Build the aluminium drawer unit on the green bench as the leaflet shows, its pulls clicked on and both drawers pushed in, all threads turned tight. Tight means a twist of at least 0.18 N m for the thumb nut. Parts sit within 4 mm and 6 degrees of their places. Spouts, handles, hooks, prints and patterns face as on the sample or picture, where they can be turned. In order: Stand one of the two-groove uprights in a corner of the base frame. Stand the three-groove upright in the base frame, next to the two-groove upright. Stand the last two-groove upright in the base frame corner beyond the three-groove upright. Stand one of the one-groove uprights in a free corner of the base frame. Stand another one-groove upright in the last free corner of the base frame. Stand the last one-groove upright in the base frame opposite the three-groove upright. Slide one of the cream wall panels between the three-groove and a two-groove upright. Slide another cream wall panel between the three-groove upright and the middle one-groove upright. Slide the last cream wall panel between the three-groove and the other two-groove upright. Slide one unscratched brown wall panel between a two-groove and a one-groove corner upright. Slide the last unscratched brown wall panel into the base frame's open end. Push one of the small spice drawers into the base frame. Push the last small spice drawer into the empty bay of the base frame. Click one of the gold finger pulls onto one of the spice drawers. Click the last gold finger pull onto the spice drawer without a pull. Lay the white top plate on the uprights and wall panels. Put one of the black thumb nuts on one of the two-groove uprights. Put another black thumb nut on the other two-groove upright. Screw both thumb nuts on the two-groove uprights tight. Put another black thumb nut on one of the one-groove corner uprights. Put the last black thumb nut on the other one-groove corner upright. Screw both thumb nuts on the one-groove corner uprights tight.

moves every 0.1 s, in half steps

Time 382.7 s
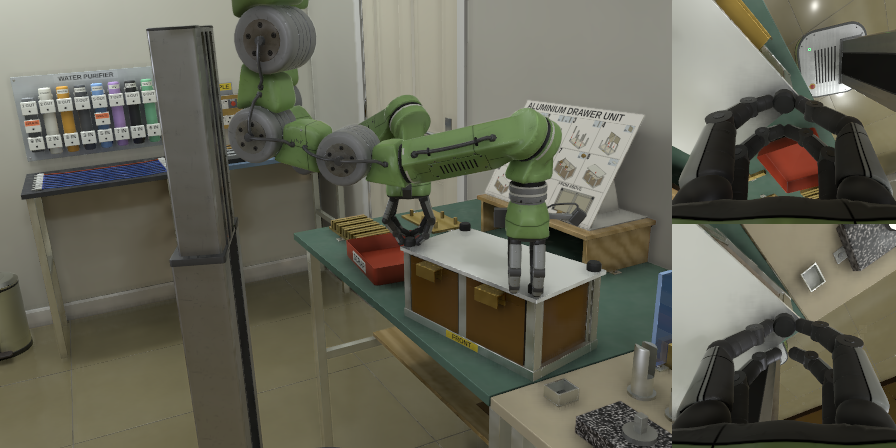C517 R578609496500600500472500404021t518483647i518519646m482512644r482489644e505555523 L536609566500600499403500523019t518517646i518482646m482495642r482506642e484571619

R506500515500616500500t500511496i500488496m500495498r500505498 L515500494502608499500i498523490
R510500515500624500500t500510496 L513500491500616500500i498523490
R513500513500626500500t500511496i500488496m500497499r500503499 L511500488499616498500t500483493i498524490m500511494r500489494
R516500509500626500500 L507502486499616498500i498524490
R515500504501626502500m500499500r500501500 L503500483499616498500i498524490
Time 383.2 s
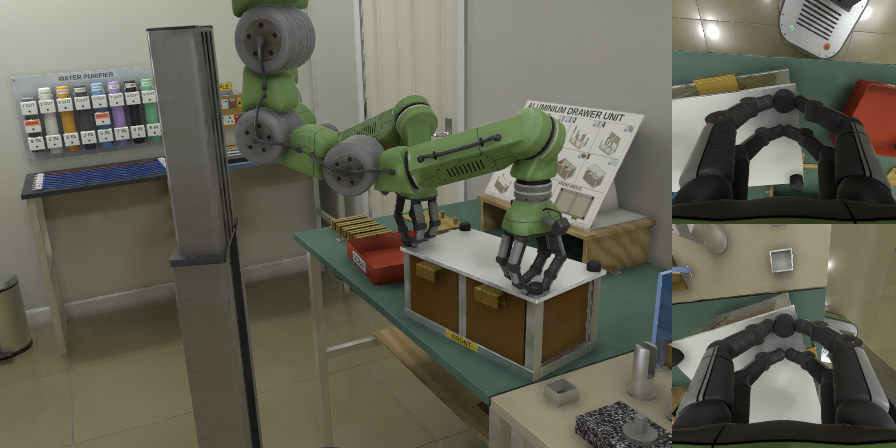C517 R581609499501600500402501478020t519483647i518519646m482508643r482494643e508560523 L540609563500600500467500594019t518517646i518482646m482495642r482506642e487566616

R514500500501626502500i500489496 L500500483500616500500i498524490
R514500495500626500500t500510497i500490497m500500501r500499500 L496500483502616499500i498524490
R513500491500626500500 L492500484499616498500i498524490
R511500488500626500500t500509497m500501500r500499500 L488502486499616498500i498524490
R507500486500624500500i500491497m500502500r500499501 L487502487500616500500i498524490
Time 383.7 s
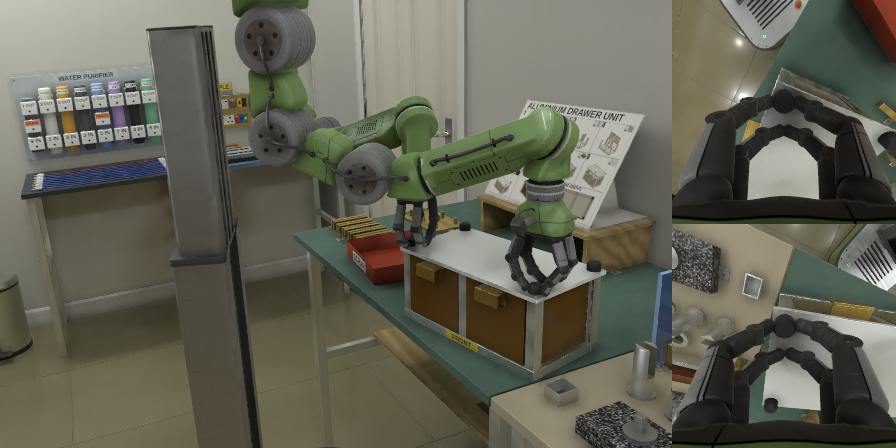C517 R585609497500600500437500578020t518483647i518519647m482509644r482493643e514563522 L539610559500600500564500577019t519517646i518482646m482495642r482506642e487562615

R503500483500624500500t500507497i500492497m500503500r500497501 L483500490500616500500i498524490
R500500483500624500500t500507498i500493498m500503501 L481500493499616498500i498524490r500490495
R496500483500626500500i500491498m500501501 L479500497499616498500t500484493i498524490m500510495
R492500484500624500500t500509497i500487496m500497499r500503499 L479502502500616500500i498523490
R487500485500624500500t500510496i500486495m500495498r500505498 L479502505500616500500i498523490e488476511
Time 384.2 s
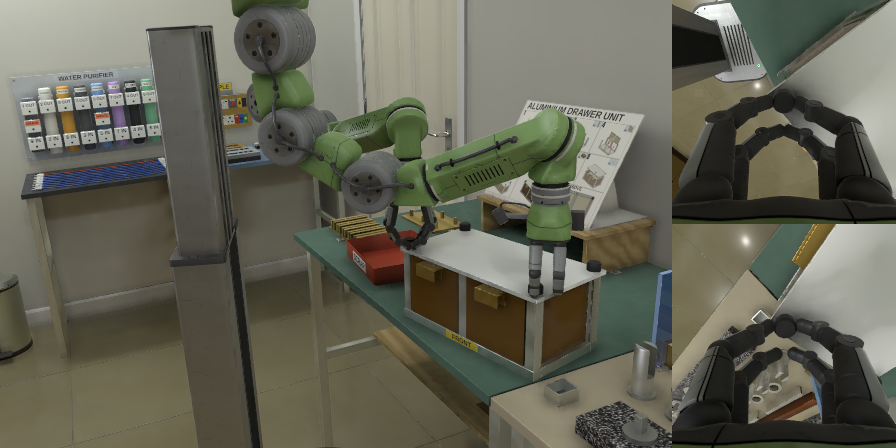C517 R586609493500600500542500591020t518484647i518520647m482511644r482491644e516567519 L535610557500600500599500484019t519517646i518482646m482495642r482506642e485558615

R484500487500624500500i500487496m500497499r500504499e497506495 L480502509500616500500i498523490e487482513
R482500491500624500500t500508497i500488496m500501500r500501500e496502498 L482502512500616500500i499524490e487494513
R479500495500624500500t500507498i499489497r500498501e490516500 L484502516500616500500i499524490
R479500497500624500500i499490497m500502501e494512499 L488500518500616500500i499524489e490508514
R479500502500624500500t500506498m500502501r500497501e493504500 L492500520500616500500i499524490e492510513
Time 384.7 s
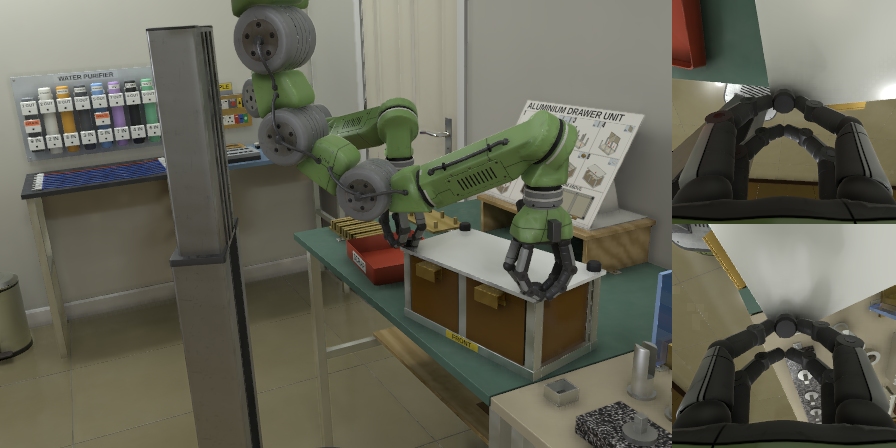C517 R581610490500600501600500503020t518484647i518520647m482510643r482492643e514569519 L531610560501600500536500407019t519517646i518482646m482495642r482506642e482556619

R479500505498624501500i499491497e492496503 L496502519500616500500i499524490e493510512
R480500509497624499500t500506498i499492498m500502501r500498501e491498504 L499502520500616500500i499524490e495504511
R483500511497612499500t500503499i500495499m500501500r500499500 L503502519500616500500i499524489e498502508
R488500511500590500500t500501500i500499500m500499500r500501500e493510504 L508502519501616502500i499524490e501504504
R494500506500550500500t500499500i500501500m500500499r500500499 L508500516501606502500t500491496i499514495m500506497r500494497e502502503
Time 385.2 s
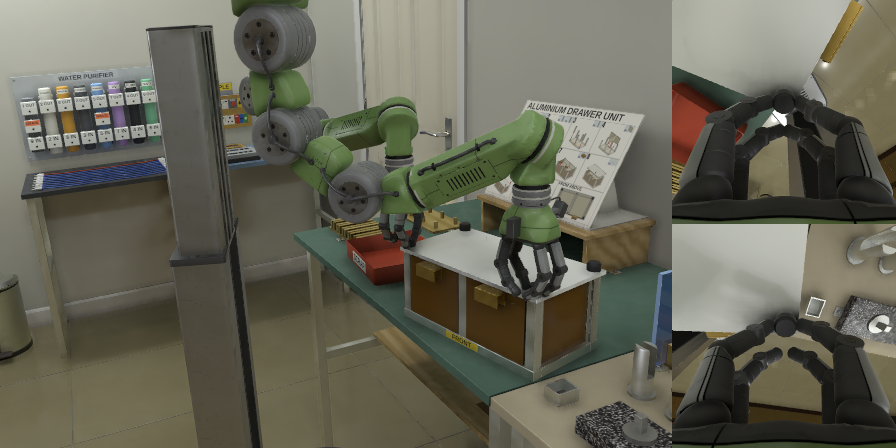C517 R578609493500600500556500417022t519483647i518521647m482511644r482490644e510571520 L532610565500600500438500421019t519517646i518482646m482495642r482506642e480557622

R499496498500498500500t500498500i500501500m500501500r500499500 L509500510500584500500t500499500i500501500m500501500r500499500
R502494492500448500500t500498500i500502500m500503500r500498500 L503500505500544500500t500501500i500499500m500499500r500501500
R508496490500410500500t500498499i500503499m500503500r500497500 L498498501502494499500t500501500i500498500m500499500r500501500
R513498491500392500500t500494499i500506499m500508501r500490501 L492496496502448499500t500501500i500498500m500498500r500502500
R515498494500386500500t500495500i500503500m500509502r500489502 L489496491500412500500t500502500i500498500m500498500r500502500
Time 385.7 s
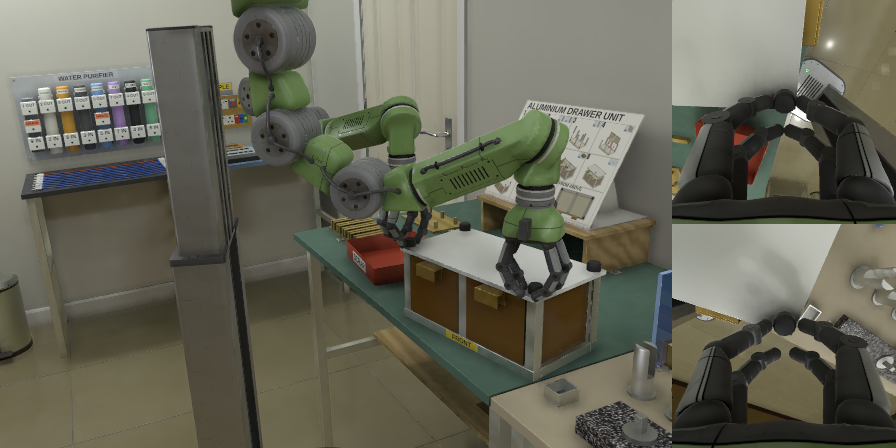C517 R579609491500600500588501452030t519479647i518524646m482515644r482487644e511568519 L532609565500600500423500437024t519520646i518480646m482493642r482508642e481557622

R515496497499384498500t500497500i500500501m500508502r500490502 L488498489498392501500t500505500i500496500m500489502r500510502
R516496502499384498500i500498500m500505501 L491498487500384500500t500505500i500496500m500487503r500512503
R516496506500384500500m500503501r500497501 L492500484500384500500t500502500i500498500m500488503r500511503
R516498509500384500500r500498501 L496498483500384500500m500492502r500508502
R513498513502384499500 L502500484500384500500
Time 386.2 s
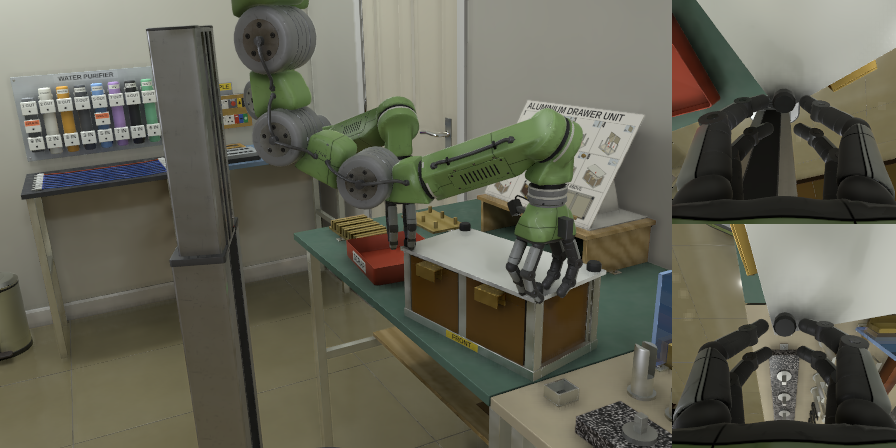C517 R583609491499600500591501542032t519476647i518524646m482523646r482477646e514564519 L531609562500600500501500400033t519524646i518476646m482480645r482520645e482562619

R510498515502384499500m500501500 L506498484500384500500m500497501r500503501
R507498517499384498500 L508498487500384500500
R503498519499384498500 L509498489499384498500
R499498520500386500500 L512500492499384498500
R497498521500384500500 L514500495500384500500
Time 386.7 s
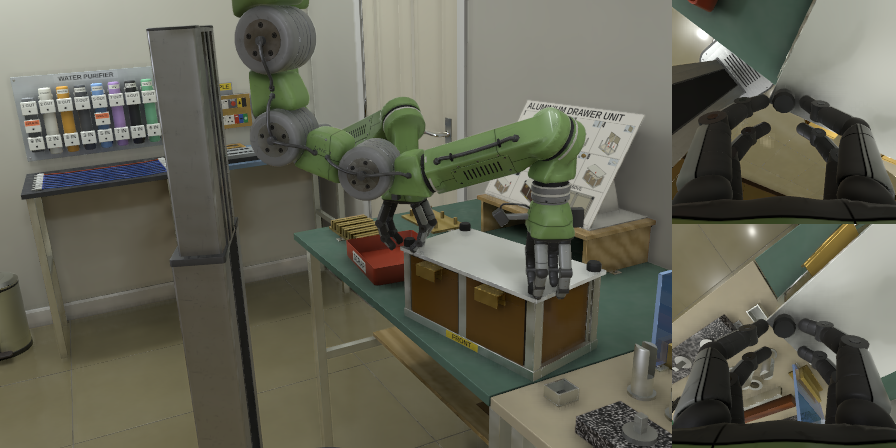C517 R586609495500600500500500600032t519476647i518524646m482524646r482476647e515560520 L534609558500600500591500460032t519524646i518476646m482476646r482524647e485567615

R493498519500384500500e493498507 L516498499500384500500e510506491
R488498518500384500500 L517498503500384500500
R487498516500386500500 L516498506500386500500
R483498514500384500500 L514498510500386500500
R482498510500384500500 L512500514500384500500e506508501
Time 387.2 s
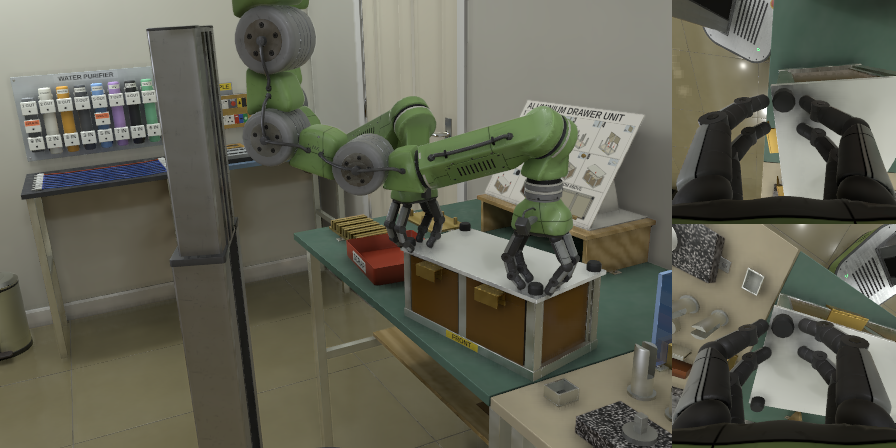C517 R584609499500600500414500551032t519476647i518524646m482524646r482476647e511558523 L538609558500600500582500558032t519524646i518476646m482476647r482524647e489570612

R480498506500384500500 L510500518500384500500e503502505
R481498503500384500500e489488502 L505498518499384498500e498498508
R478498500502384499500e482492502 L502500518499384498500
R481498496502386499500e484488501 L499500520500384500500
R483498492500386500500e486482500 L496498519500384500500
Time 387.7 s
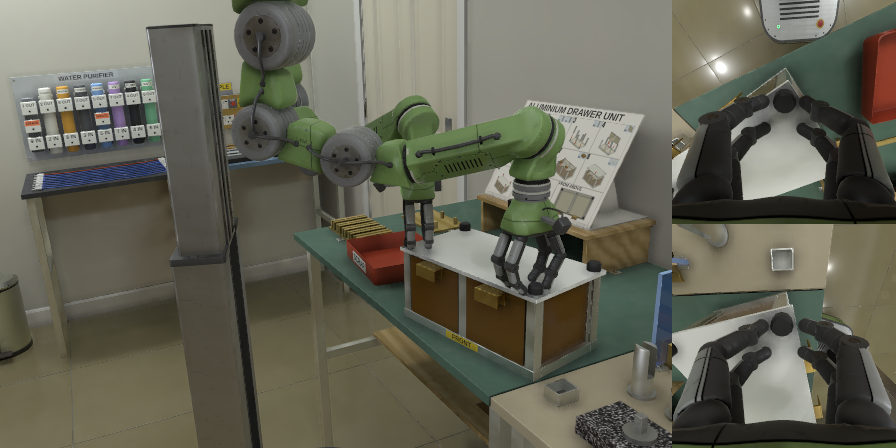C517 R579609499500600501412500453032t519476647i518524646m482524646r482476647e507555524 L540609562500600500492500600032t519524646i518476646m482476647r482524647e488571614

R485500488499384498500 L493498519500384500500
R485500486500384500500 L490500517500386500500
R491500487500394500500t500501500i500499500m500498500r500502500 L484500516500386500500
R498498489500416500500t500507498i500490497m500490497r500510497 L482500512500384500500
R498498494500444500500t500501500i500499500m500498500r500502500 L482502510500394500500m500501500r500499500
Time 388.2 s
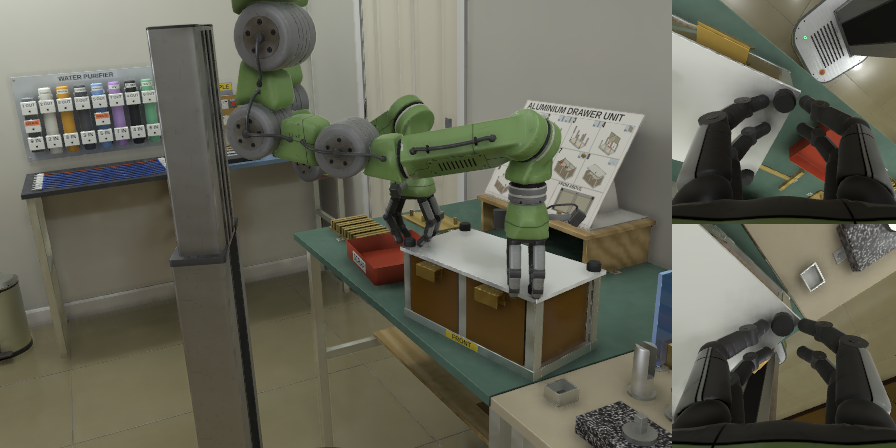C517 R577610495500600500486500401028t519478646i518522646m482521646r482479646e505551523 L537609566500600500410500544032t519524646i518476646m482476647r482524647e486575617

R498496497500474500500t500507498i500490497m500490497r500510497 L486500505500416500500t500495499i500507499m500509498r500491498
Rt500498501i500503501m500504501r500496501 L489500502500446500500t500499500i500500501m500501500r500499500
R498498501499500498500t500498501 L494500502500474500500t500496499i500505499m500506498r500494498
Ri500505502m500506502 Lt500501501i500499501m500497501r500503501
Ri500502501
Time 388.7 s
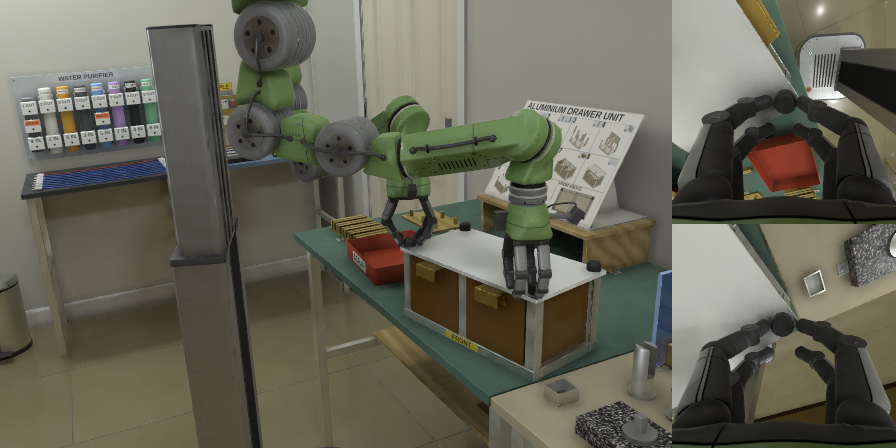C517 R577609495500600500498500400028t519478647i518522646m482522646r482479646e505550523 L536610566500600500400500502025t519521646i518480646m482481645r482519645e485575618

hold
R498498504500510500500t500505500i500495500m500496500r500504500 L498498501500510500500t500496500i500504500m500503500r500497500
R498498508500532500500m500495500 L502496503500532500500t500492498i500511497m500511497r500489497
R500496514500560500500t500502500i500498500m500498500r500501500 L507496503500562500500t500499500i500502500m500501500r500499500
R501496516500590500500t500505497i500493497m500493497r500506497 L512498499500590500500t500496499i500507498m500504499r500496499
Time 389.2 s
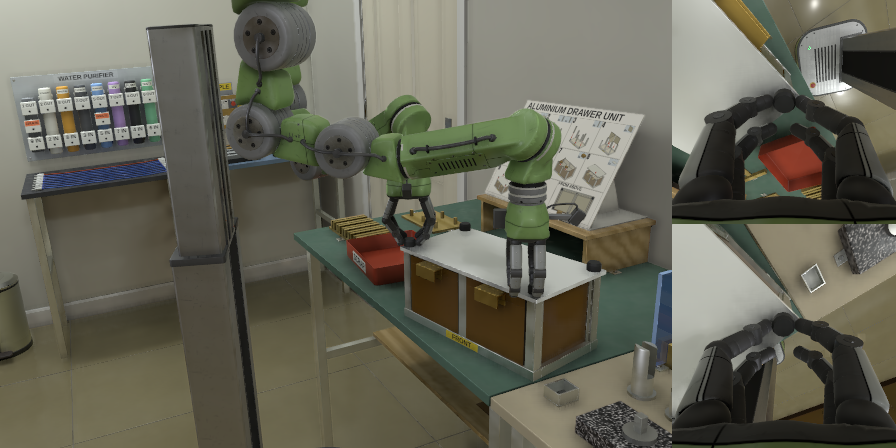C517 R577609496500600500476500403024t518480647i518520647m482519647r482481646e505551523 L536609566500600500403500524023t519519646i518480647m482485645r482515645e485574617

R507498517500608500500t500511495i500484493m500485494r500514494 L513498494498608501500t500486495i500521492m500515494r500484494
R510498515500614500500t500517492i500476489m500478490r500522490 L512498489498614501500t500478490i500532484m500528486r500472486
R512498514500616500500t500520491i500472487m500478489r500522490 L508498487499616498500t500481491i500529486m500521489r500479489
R514496510500616500500i500473487m500487493r500514494 L504498485499616498500t500483494i500525490m500510496r500490496
R514496507500616500500t500519492i500474488m500487494 L502498484499616498500t500487496i500519493m500505499r500495499
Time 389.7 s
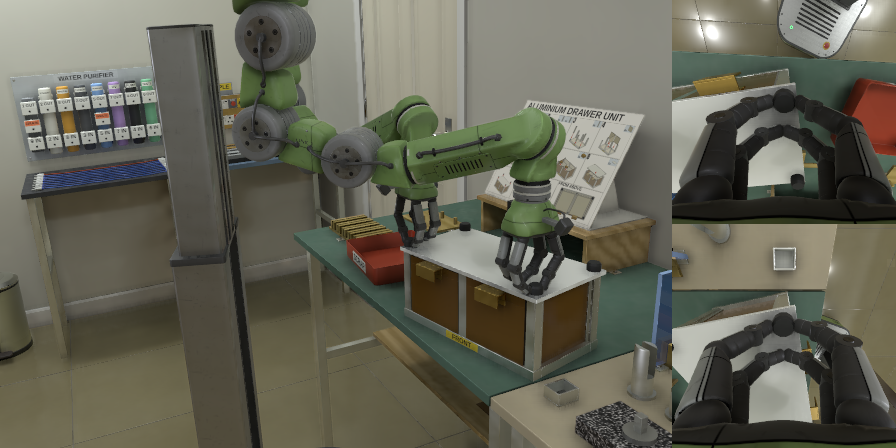C517 R580610499500600500409500458019t518482645i518517645m482505641r482494641e508556524 L540610564500600500458500591019t519517646i518482646m482494641r482505641e488570615

R516496502500616500500t500518493i500476489m500489495r500511495 L499498484500616500500t500490497i500516494m500502500r500498500
R516496499497616499500t500516494i500477491m500491496r500509496 L494498485500616500500t499492497i500512496m500499501r500501501
R514496495497616499500t500515495i500479492m500492497r500508497 L490498485500616500500t499494498i500510497m500497501r500504501
R512496492500616500500t500513495i500481492m500494497r500506498 L487498487500616500500t500495499i500508498m500495502r500505502
R509498489500616500500t501512496i500483494m500496499r500503499 L483500490500616500500t500496499i500507498m500495502r500505502
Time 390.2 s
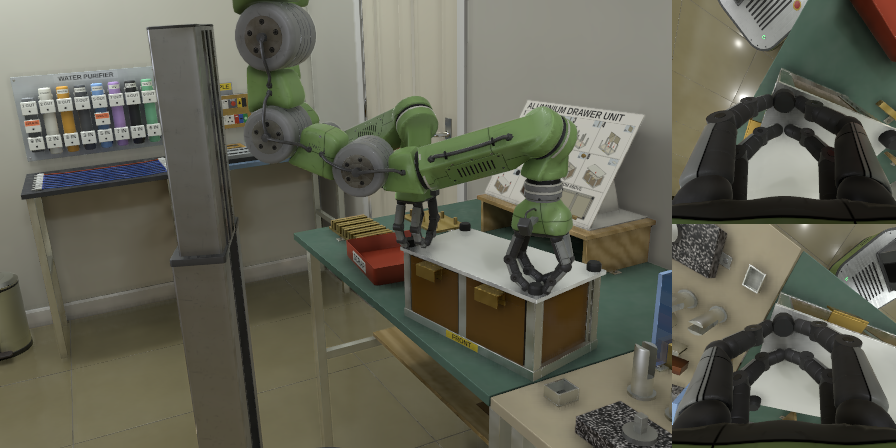C517 R585609499500600500424500565019t518482646i518518646m482506642r482494642e512560522 L539609559500600500565500576021t518518647i518481647m482491644r482509644e488565614

R507498486500616500500t501510497i500486495m500499500r500501500 L483500492497614499500t500497499i500506498m500495502r500505502
R503498483500616500500t501508498i500489497m500501501r500498501 L481500496497614499500i500505498m500496501r500504501
R499498484500616500500t500506498i500491497m500503501r500496501 L478500500500616500500i500504499m500497501
R496498483498616501500t500504499i500493498m500505502r500494502 L478500503502616499500t500498499r500502501
R492498484498616501500t500503499i500495498m500506502r500494502 L480498506500616500500m500498500
